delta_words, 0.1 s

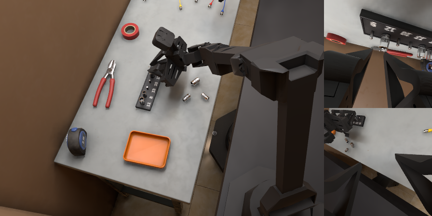R 124 591 671, -41 81 -41, -31 30 90, 66. L -85 683 479, -79 56 24, -29 0 -96, 22. Camera 735, -7 89 44, 100 8 0

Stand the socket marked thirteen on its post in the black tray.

R right 0 tipaway 0 L right 9 up 23 away 9 tipaway 1 ccw 2 tipright 6
